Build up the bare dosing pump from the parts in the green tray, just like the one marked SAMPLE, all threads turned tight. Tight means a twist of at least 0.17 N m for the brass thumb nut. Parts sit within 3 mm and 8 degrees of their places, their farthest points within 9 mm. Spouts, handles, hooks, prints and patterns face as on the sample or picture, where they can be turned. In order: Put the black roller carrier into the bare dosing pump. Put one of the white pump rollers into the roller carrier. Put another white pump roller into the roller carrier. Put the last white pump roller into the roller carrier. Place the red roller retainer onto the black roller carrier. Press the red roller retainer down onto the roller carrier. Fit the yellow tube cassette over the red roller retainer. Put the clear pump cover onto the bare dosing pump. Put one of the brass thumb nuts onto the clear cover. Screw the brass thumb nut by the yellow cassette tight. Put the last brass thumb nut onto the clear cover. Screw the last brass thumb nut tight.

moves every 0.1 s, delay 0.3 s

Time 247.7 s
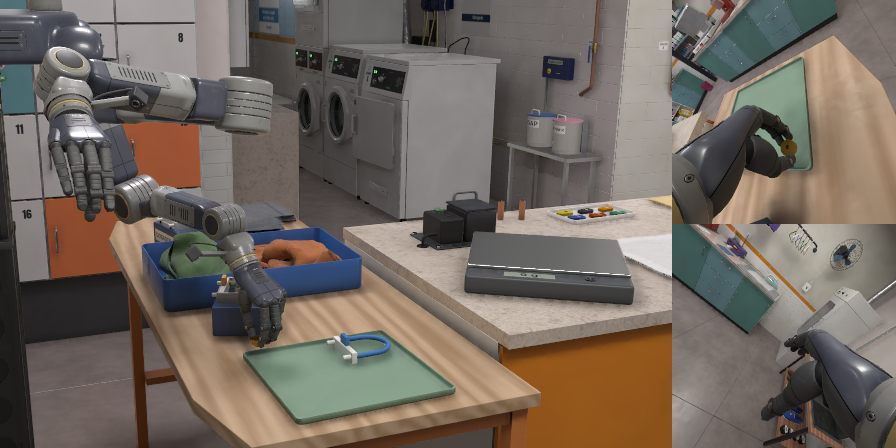C515 R422573530510594468541466415096t515488623i521606624m504606625r487607622l472604602e463549609 L465663644500600500427500568019t515470624i525436626m507437625r490460560l479460554e392614717

L513457550496480494500l500499499
L512467556494477492500
L511475559493476489500t502486496r499499499
L509483559492475487500
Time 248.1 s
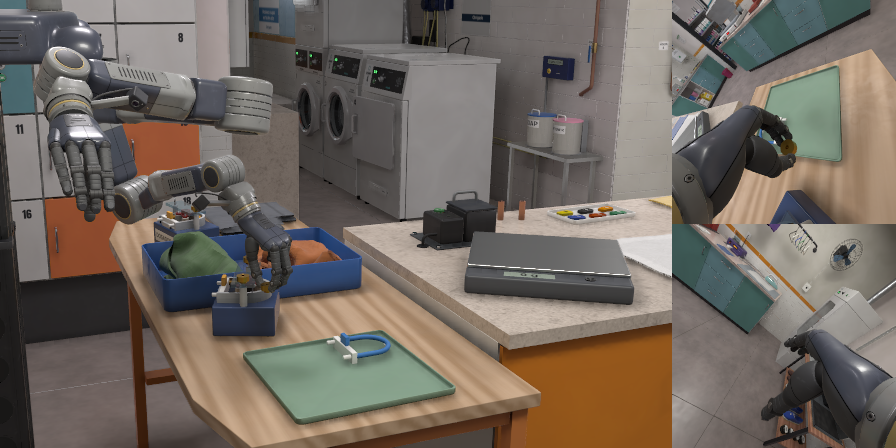C515 R422573530510594468541466415096t515488623i521606624m504606625r487607622l472604602e463549609 L470640657504600498415505553018t515470624i524436626m506438625r490459557l478459552e391615721

L507488558491475486500
L505492556491476485500
L504496555492477484500
L502498555492477485500
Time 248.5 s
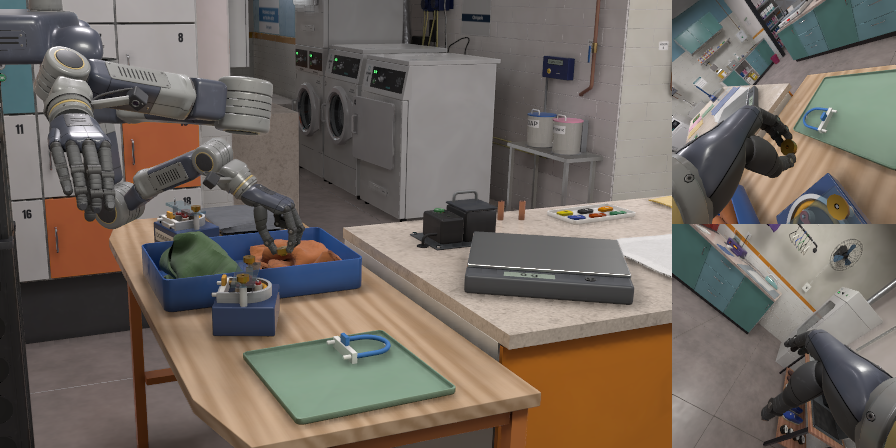C515 R422573530510594468541466415096t515488623i521606624m504606625r487607622l472604602e463549609 L476630682523597490405524517018t515470625i524436626m506438625r490458556l478458551e380620727

L500498556492476486500
L498498557492475489500
L497498557492475492500
L496498559492474495500t502488497i498509498m500503499r500499500
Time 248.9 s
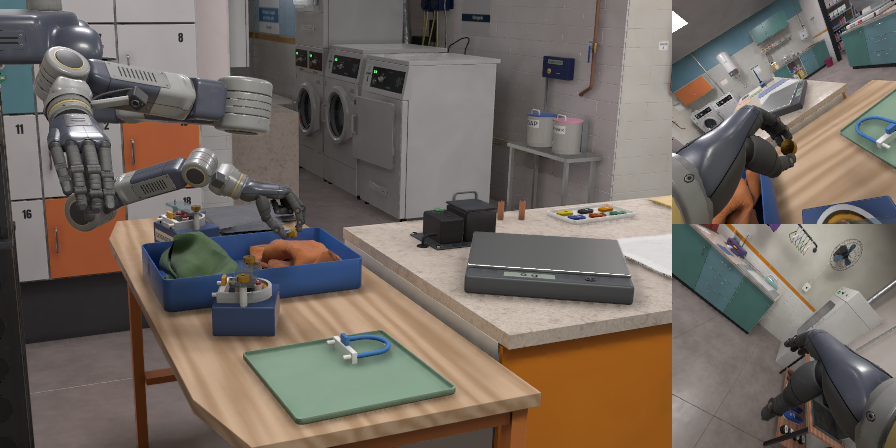C515 R422573530510594468541466415096t515488623i521606624m504606625r487607622l472604602e463549609 L479627706548587491413545480018t515470625i524436626m506438625r490458556l478458551e363623730

L494499560492474497500t501489497i498508498
L491498559492474498500
L488498558492473499500t501490498m500503500
L485499557492473499500t502489497m500503499
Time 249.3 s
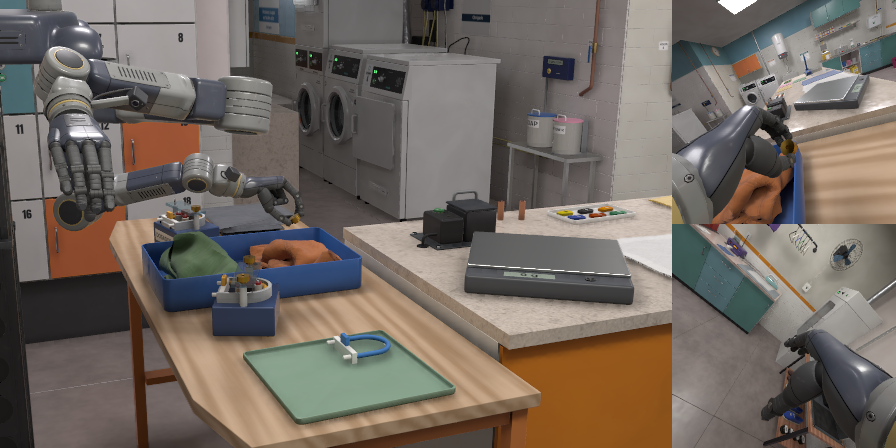C515 R422573530510594468541466415096t515488623i521606624m504606625r487607622l472604602e463549609 L478627732558581501433549444019t515470625i524436626m506438625r490457556l478458551e356623730

L483500556492474498500t502488497i499509498m500504499
L481499556492474498500t502486496i499510497
L478499554493474498500m500504498
L475500553493474497500
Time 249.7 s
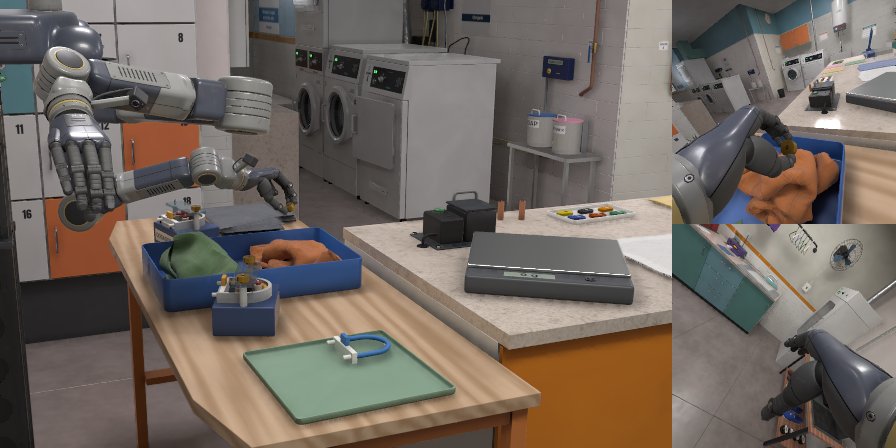C515 R422573530510594468541466415096t515488623i521606624m504606625r487607622l472604602e463549609 L473626758557581514462541417019t515471625i524436626m506438625r490457556l478458551e358623730

L473500552493474496500t502488497i498508498m500503499
L471500551493474496500t502489497
L468500550493474496500
L466500549493474497500t502490497
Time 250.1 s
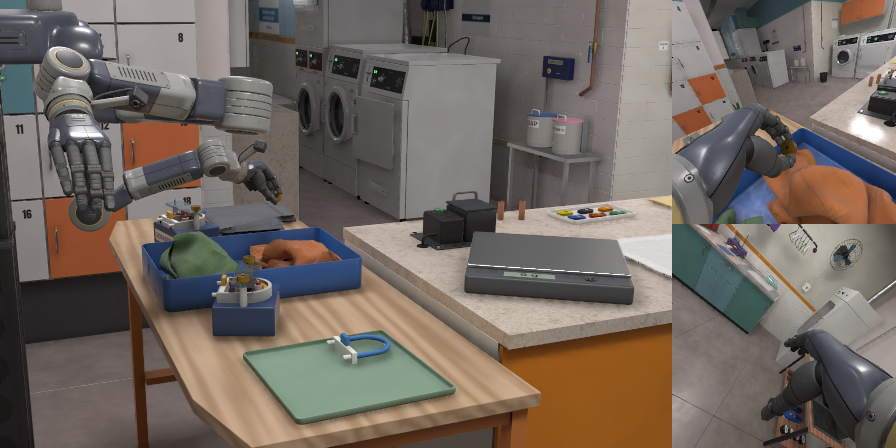C515 R422573530510594468541466415096t515488623i521606624m504606625r487607622l472604602e463549609 L464626782552581526499531405018t515470625i524436626m506438625r490457556l478458551e363623730

L464500548492474498500t502489497
L464501545490475501500t502488497i499509497
L463501543487475503500t502487497
L463501541486476505500t502486496i499510497m500504498
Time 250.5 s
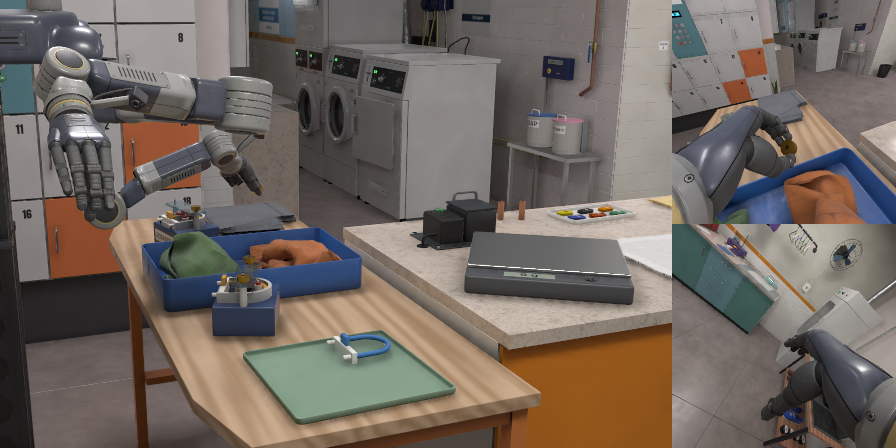C515 R422573530510594468541466415096t515488623i521606624m504606625r487607622l472604602e463549609 L450627804544582537538520410019t515471624i523436626m506438625r490457556l478458551e370622731

L462501540485476506500
L461501539484476506500
L460501538484476506500t502486496
L458503537484476506500
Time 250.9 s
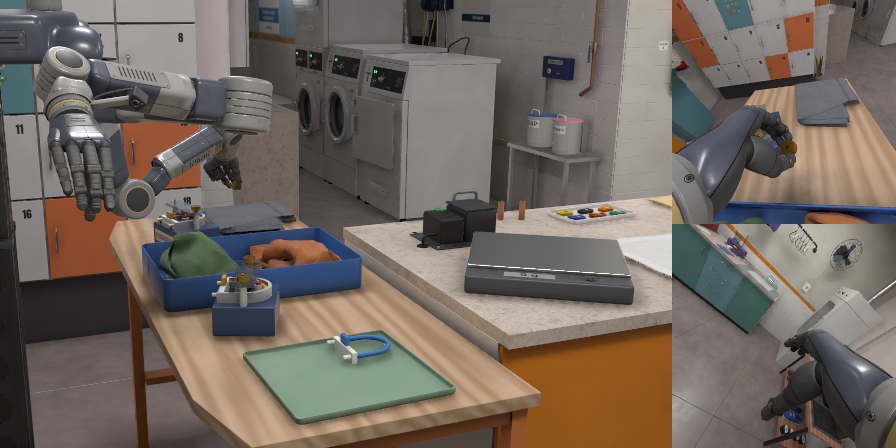C515 R422573530510594468541466415096t515488623i521606624m504606625r487607622l472604602e463549609 L433628823526591533568507427018t515470624i524436626m506438625r490457556l478458551e384618736

L456504537485476506500
L456504534487477505500t502487496m500503499
L458505531490479503500t502486496i498510497m500504499
L461507526493481502500
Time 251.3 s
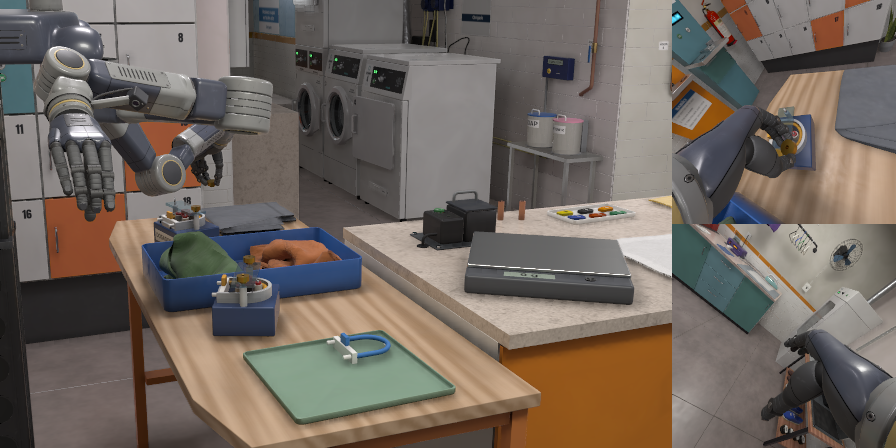C515 R422573530510594468541466415096t515488623i521606624m504606625r487607622l472604602e463549609 L415629839508598515590499456018t515470624i524436626m506438625r490457556l478458551e399608751

L465508522495484502500
L471509517497487501500
L477510513499489500500
L485512508500493500500t502490497i498508497m501502499
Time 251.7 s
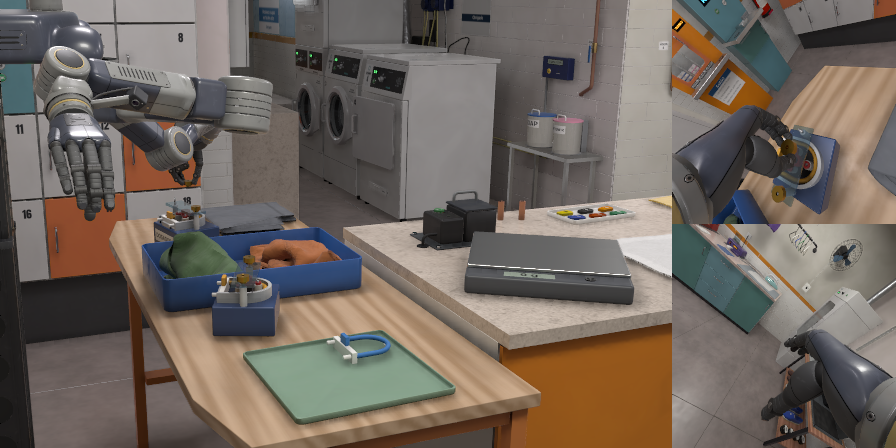C515 R422573530510594468541466415096t515488623i521606624m504606625r487607622l472604602e463549609 L398632851501600502599499486018t515470624i524436626m506438625r490457556l478458551e401595770

L491512505500497500500
L496510501500499500500
L498506500i499508498
L499503499
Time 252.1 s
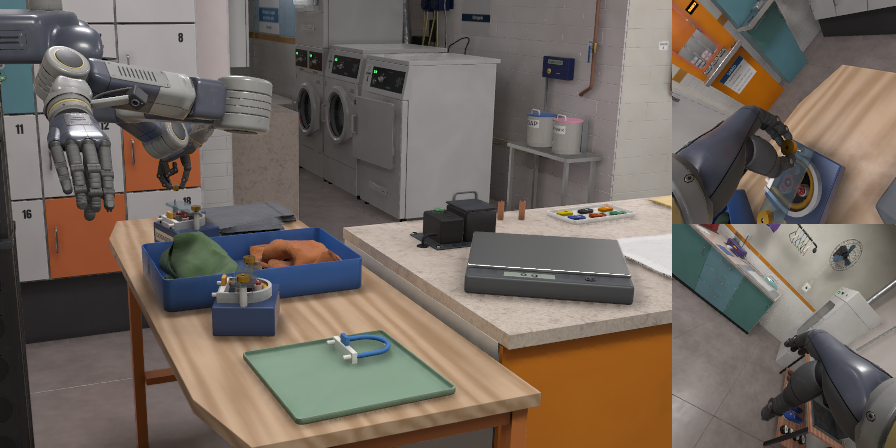C515 R422573530510594467541466415096t515488623i521606624m504606625r487607622l472604602e463549609 L389637857500600500600500499019t515471624i524436626m506438625r490457556l478458551e397589780

hold
hold
Lt502489497m500503499
Lt502488497i498509497
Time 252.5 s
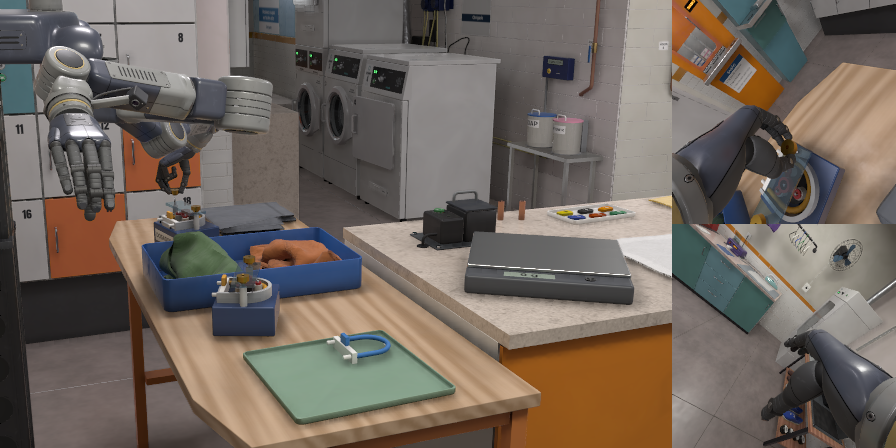C515 R422573530510594467541466415096t515488623i521606624m504606625r487607622l472604602e463549609 L388640857500600500600500500019t515471624i524436626m507437625r490457556l478458551e396589781

hold
L500500498
hold
Lt503487497m499504499
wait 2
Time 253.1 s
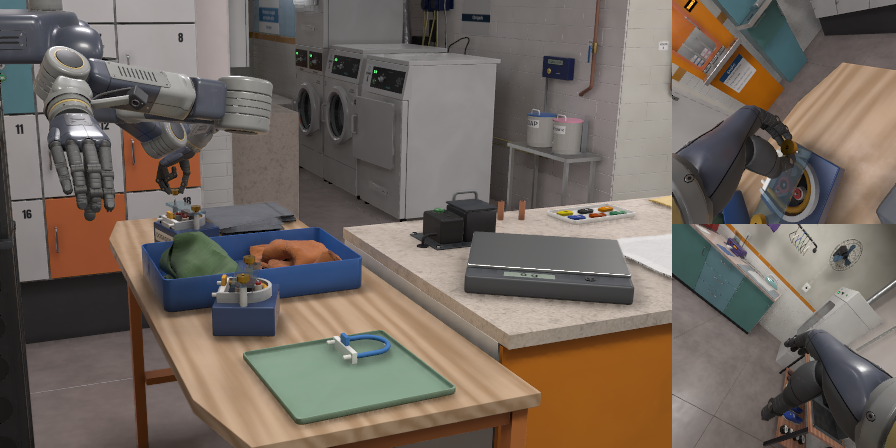C515 R422573530510594467541466415096t515488623i521606624m504606625r487607622l472604602e463549609 L389640857500600500600500500019t515471624i524436625m507437625r490457556l478458551e396589781

L498500499
L497500499
L498500499
L499500499t501488497i499509498m500502499
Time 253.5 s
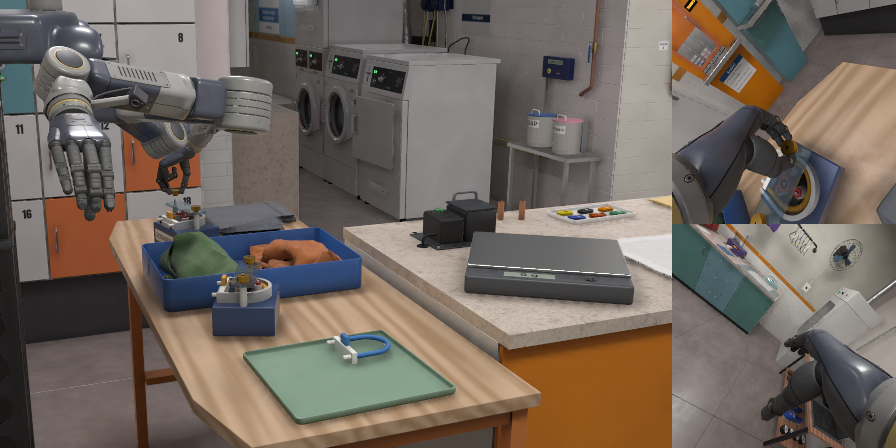C515 R422573530510594467541466415096t515488623i521606624m504606625r487607622l472604602e463549609 L389640857500600500600500500019t516471624i524436625m506438625r490457556l478458551e396589780

L499500499t501490497i499508498
L499500499
hold
hold
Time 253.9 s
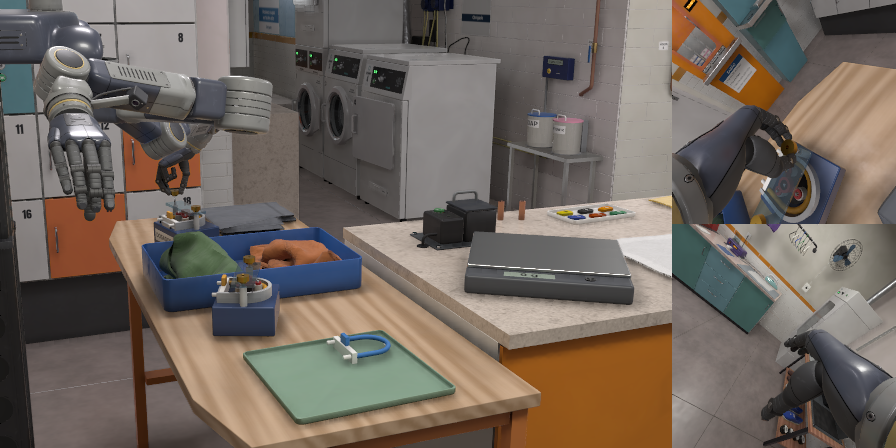C515 R422573530510594467541466415096t515488623i521606624m504606625r487607622l472604602e463549609 L388640857500600500600500500019t516471624i524436626m506438625r490457556l478458551e396590780

hold
L499501499
L499502500
L499503500
L499503500
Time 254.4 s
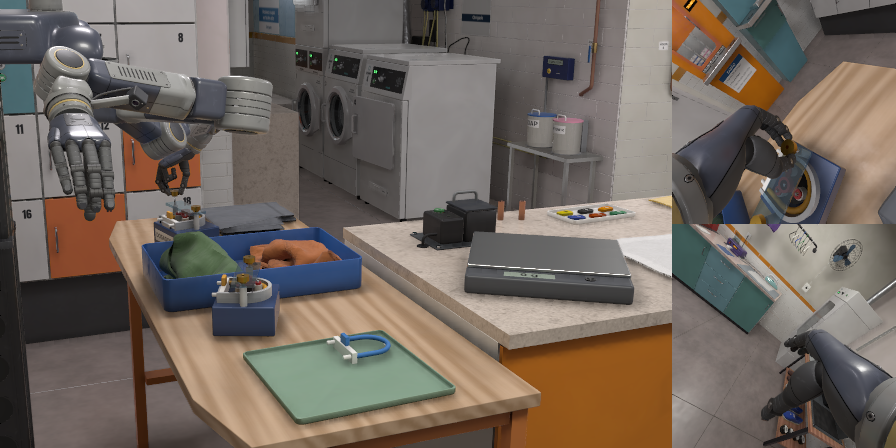C515 R422573530510594467541466415096t515488623i521606624m504606625r487607622l472604602e463549609 L388641857500600500600500500019t516471624i524436626m506438625r490457556l478458551e396590780

L499503499
L499503499
hold
hold
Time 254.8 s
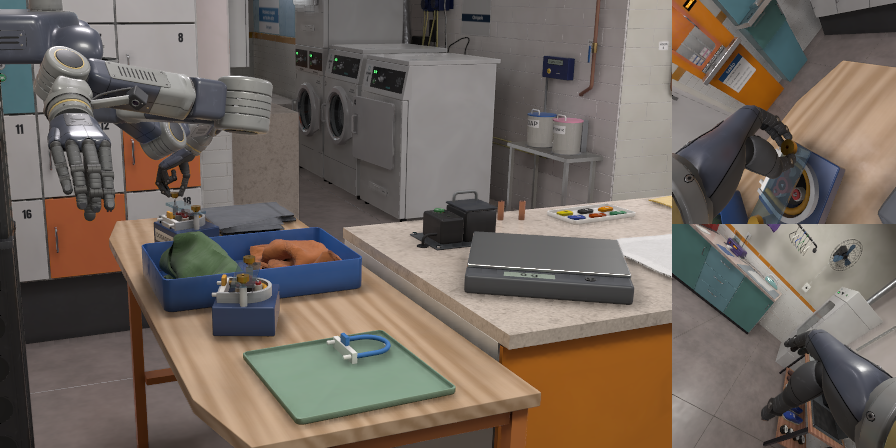C515 R422573530510594467541466415096t515488623i521606624m504606625r487607622l472604602e463549609 L388642857500600500600500500019t516471624i524436626m506438625r490457556l478458551e396590780

hold
L500500499500503500500
L499501499500506500500
L499501499500511500500
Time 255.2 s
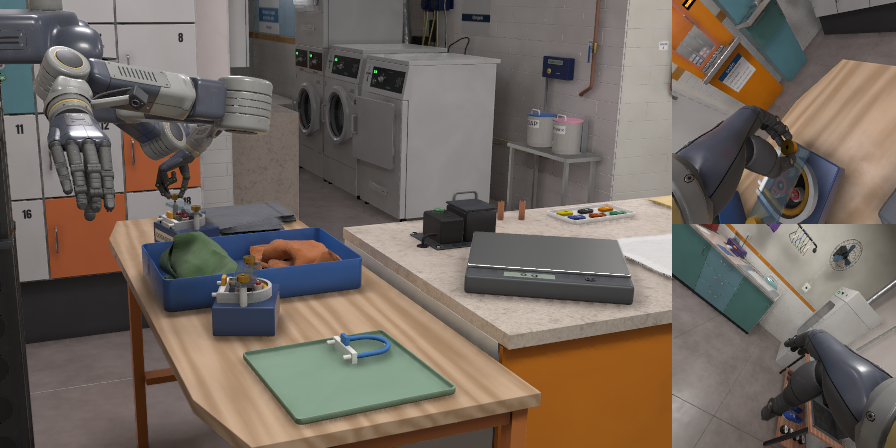C515 R422573530510594467541466415096t515488623i521606624m504606625r487607622l472604602e463549609 L388643857500600500600500500019t516471624i524436626m506438625r490457556l478458551e395590780

L499501499500518500500
L499501500500532500500e498528471
L499501500500544500500t500490498
L499500499501550500500t500489497i498509497m501503499
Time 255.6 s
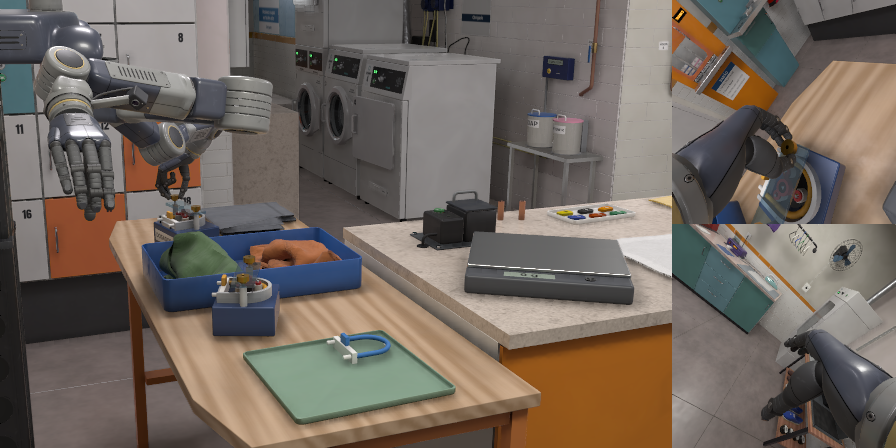C515 R422573530510594467541466415096t515488623i521606624m504606625r487607622l472604602e463549609 L388644857500600500599500487019t516471624i524436626m506438625r490457556l478458551e395593778

L500501500500551500500t501487497i498510497m501504499
L500501500500551500500t501486496
L500502500500551499500
L500502500500551500500m500505498
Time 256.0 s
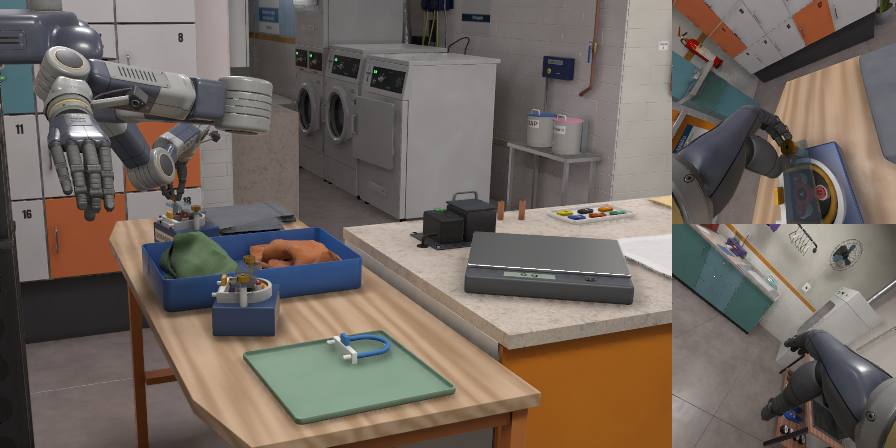C515 R422573530510594467541466415096t515488623i521606624m504606625r487607622l472604602e463549609 L388644857500600500571500429019t515470624i524435626m506438625r490457556l478458551e391607764

L500502499500551500500t503487497
L500502499499551500500
L500502499499551500500
L501502499499551499500
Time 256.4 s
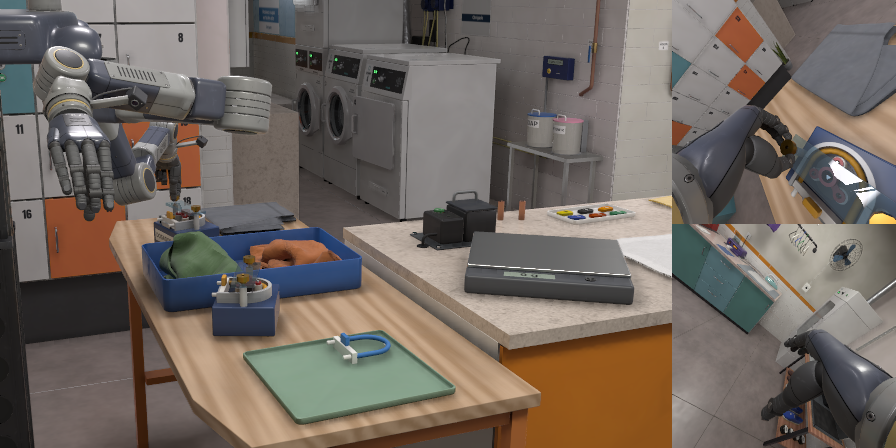C515 R422573530510594468541466415096t515488623i521606624m504606625r487607622l472604602e463549609 L388644857499600500502500400019t514470624i523436626m507437625r490457556l478458551e382614757

L501502499499551499500
L501502499499551500500
L501502498499551500500
L500501498499551499500
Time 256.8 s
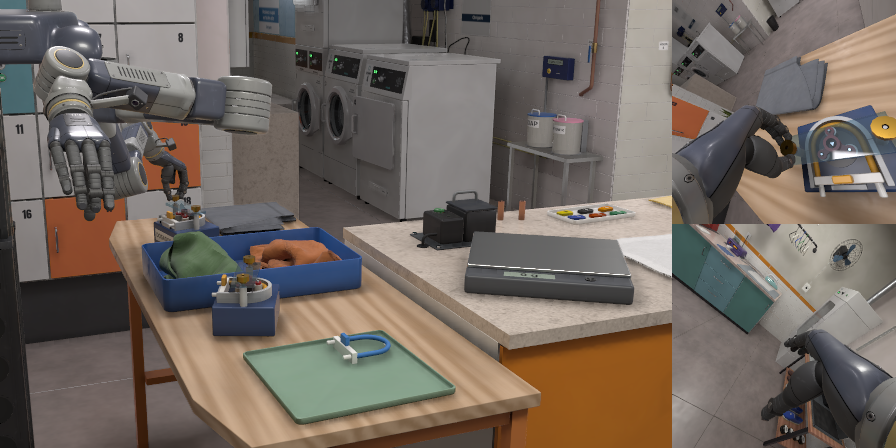C515 R422573530510594468541466415096t515488623i521606624m504606625r487607622l472604602e463549609 L388644857499600500433500426019t514471625i523436625m507438625r490457556l478458551e375613764

L500501498499549499500
L500501498499542500500t504485496i499508498m500503499
L500501498499534500500
L499501498499522500500
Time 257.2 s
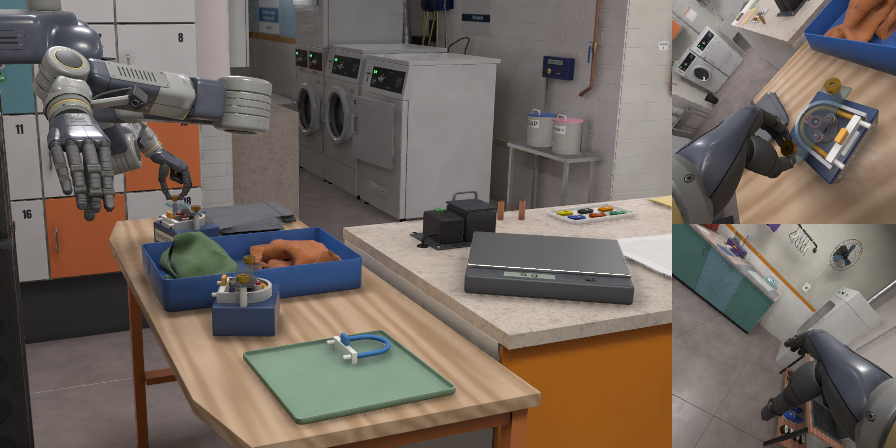C515 R422573530510594468541466415096t515488623i521606624m504606625r487607622l472604602e463549609 L389644857500600501400500492019t514472625i523437625m507439625r490457556l478458551e369601782

hold
hold
hold
L499501497t501491498i499505499m500502500
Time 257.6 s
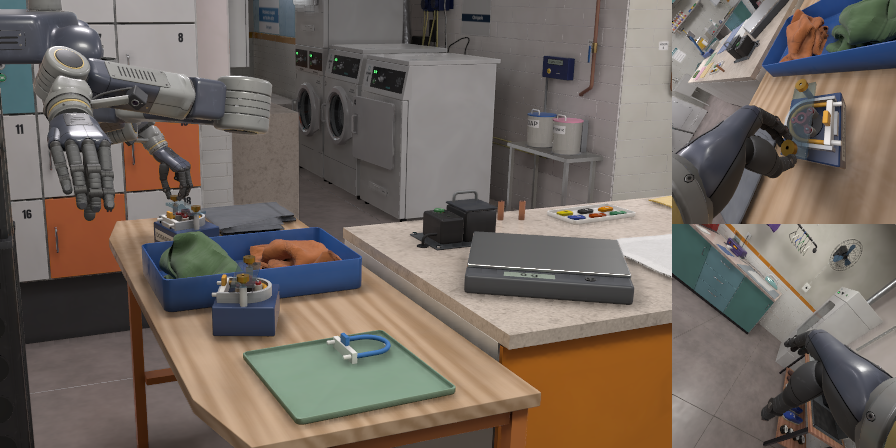C515 R422573530510594467541466415096t515488623i521606624m504606625r487607622l472604602e463549609 L389644857500600500406500533019t516472625i524437626m507439625r490457556l478458551e364585795

L499500497499497500500t500498500i500501500m500501500
L499500497499492500500t500501500i500499500m500499500
L499499497500486501500t501502500i500497500m500497500
L499499497500475501500t501503500i500496500m500496500
L500498498499464500500t501505500i500494500m500493500r500501501l500501501
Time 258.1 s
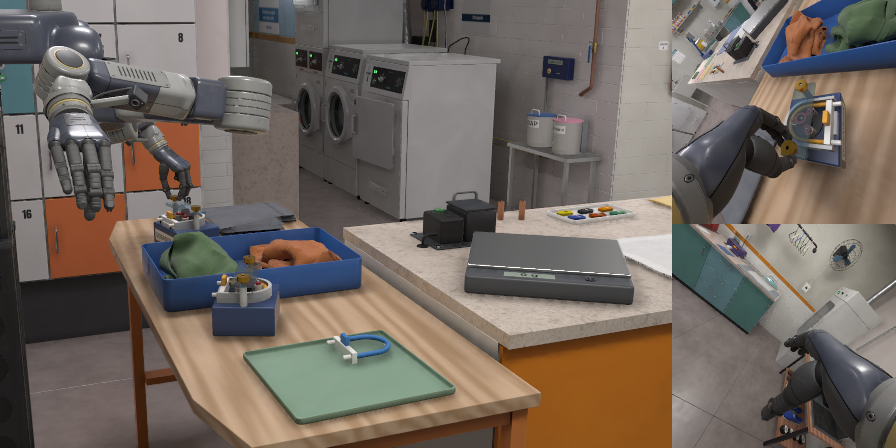C515 R422573530510594467541466415096t515488623i521606624m504606625r487607622l472604602e463549609 L389644857500600500405500533020t515472625i524436626m507438625r490457556l478458551e364585795

L499498499499456500500t500504499m500494500r500502504l500500503
L499499499500451500500t499501499r500501503l500501504
L499500499501448500500r500501506
L499499500500447500500r500501505l501502504
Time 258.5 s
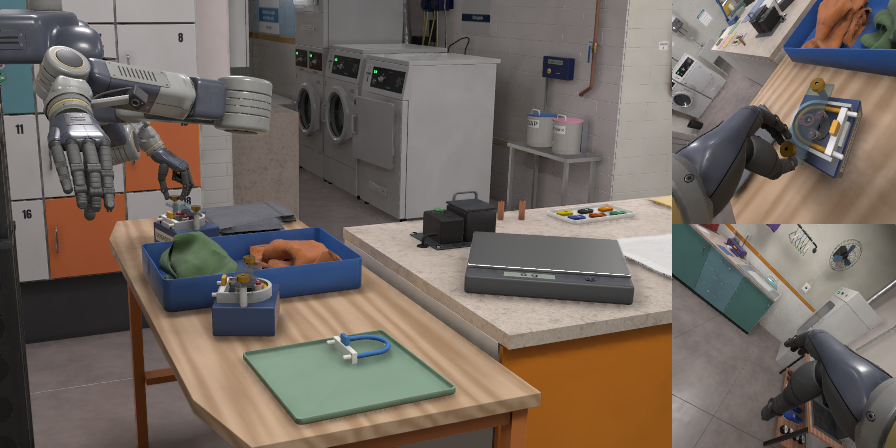C515 R422573530510594467541466415096t515488623i521606624m504606625r487607622l472604602e463549609 L389644857500600500400500497028t516476625i524432626m507434625r490457556l478458551e368598785

L499498500500447500500t500499500r500501505
L499498500500448500500r500500502l501501503
L500499501500449500500r500500502
L500499501500450500500l500500502
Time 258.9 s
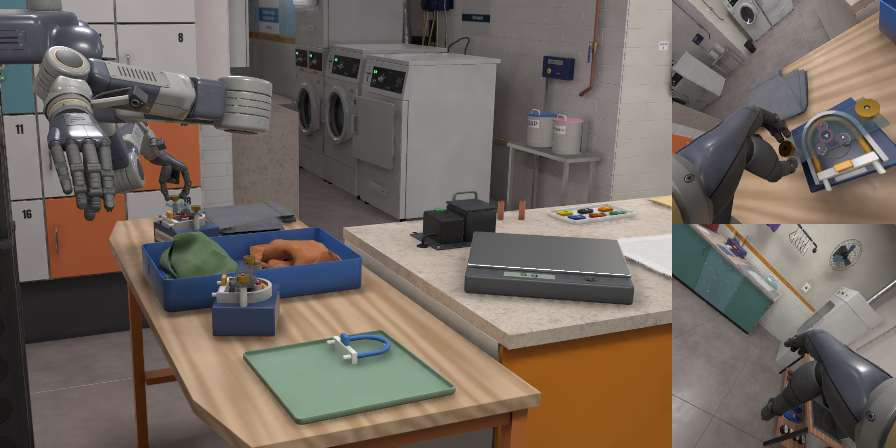C515 R422573530510594467541466415096t515488623i521606624m504606625r487607622l472604602e463549609 L389644857500600499430499429033t515477624i524429626m507430625r490460563l478460556e374612767

L499500501500449501500
L500500501500448501500
L500499501500447500500
L499499500500447500500
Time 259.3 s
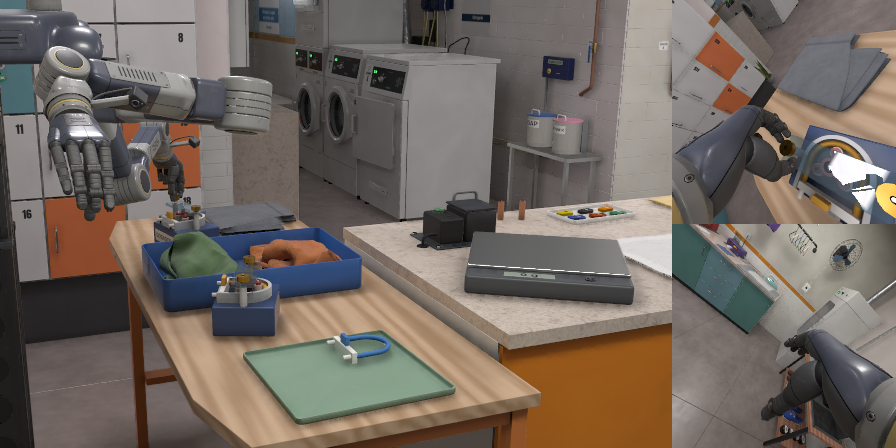C515 R422573530510594467541466415096t515488623i521606624m504606625r487607622l472604602e463549609 L389644857501600499499499400032t515477624i524429626m507430625r490460566l479461559e379615757

L499500500499447501500
L499499500499446501500
L499498500500449501500
L499498500500458500500
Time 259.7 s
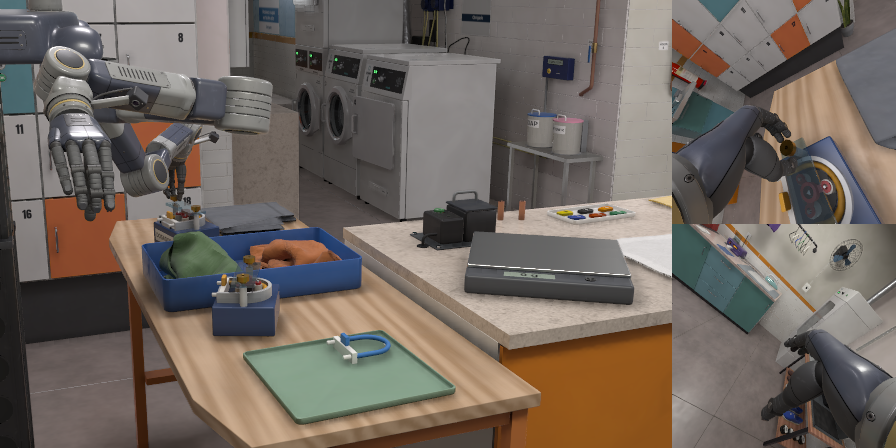C515 R422573530510594468541466415096t515488623i521606624m504606625r487607622l472604602e463549609 L389644857501600500563499422032t515477624i524429626m507430625r490460566l478461560e389609762

L498498500500470500500
L498499499500485500500
hold
hold
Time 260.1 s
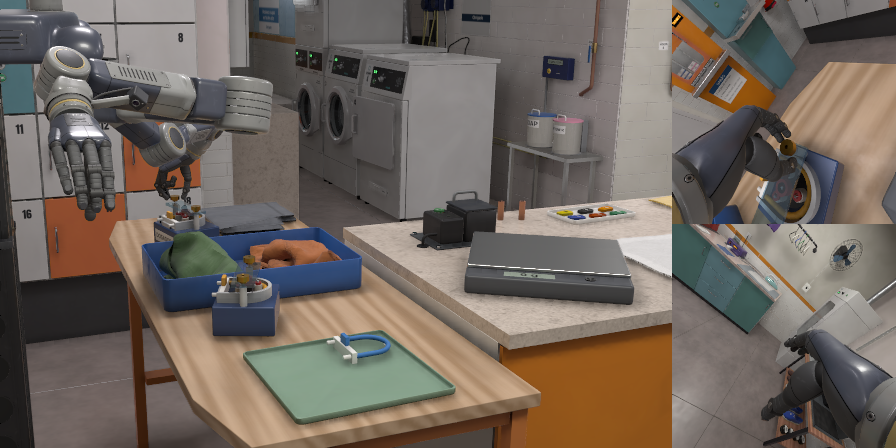C515 R422573530510594467541466415096t515488623i521606624m504606625r487607622l472604602e463549609 L389644857500600500600500494032t515477624i524429626m507430625r490460566l478461560e396592779

L500499499
hold
Lt500498500i500504500m500503500
Lt500490500i500513500m500511500
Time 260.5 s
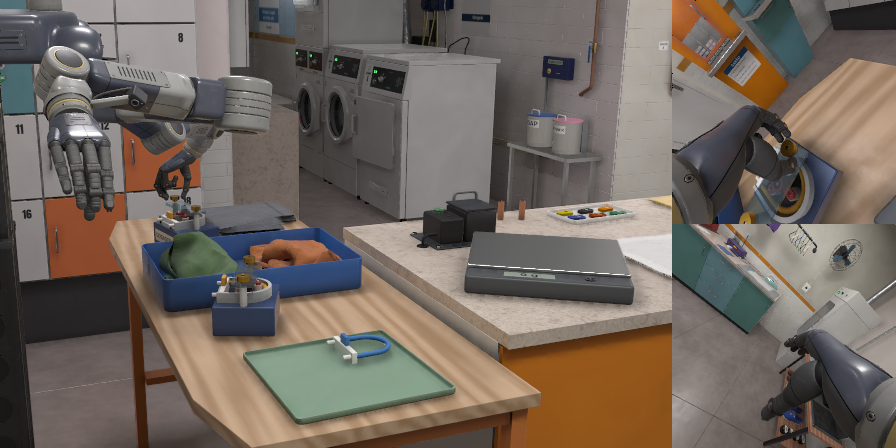C515 R422573530510594467541466415096t515488623i521606624m504606625r487607622l472604602e463549609 L388644857500600500600500507032t515477624i524429626m507430625r490460566l478461560e395587783

Lt500489500m500512500
L499499499500501500500t500490500i500508499m499506500
L499500499500502500500t500497498i499504498m499502498
L500500500500505500500t501491497i499506498m499503497r500500498l501500498
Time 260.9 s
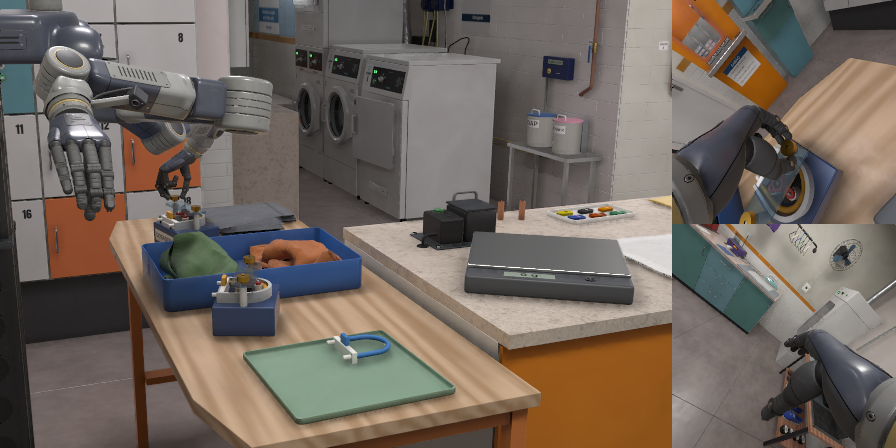C515 R422573530510594467541466415096t515488623i521606624m504606625r487607622l472604602e463549609 L388644857500600500600500507021t515472625i524436626m507436626r490460566l478461560e395587783

L500500500500510500500t501487495i498508497m500506496r500500497
L500499499500523499500r500500497l501500497
L499499499500537499500m500506498r500500497
L500499499500546500500t501488497r500500497l501500497
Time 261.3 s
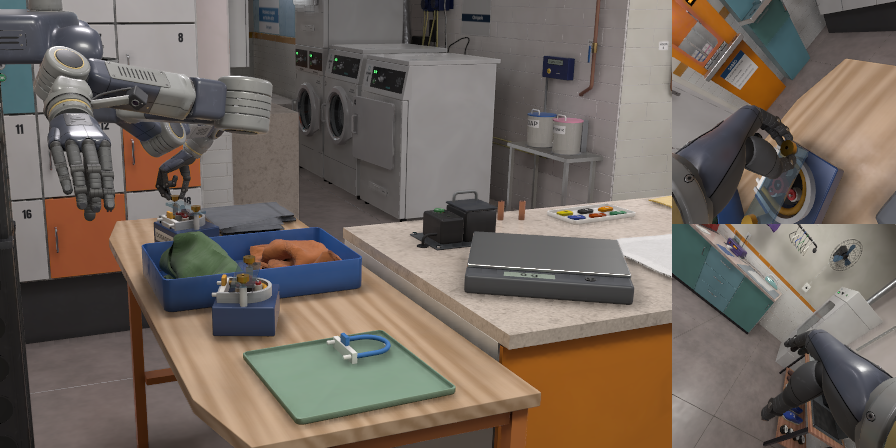C515 R422573530510594467541466415096t515488623i521606624m504606625r487607622l472604602e463549609 L388644857500600500600500501020t515472624i524437626m506437625r490460565l479461559e395588782

L500499499500551501500r500500497
L500499499500553500500r500500497l500500498
L500499500500553500500r500499497l500500498
L500499500500552500500
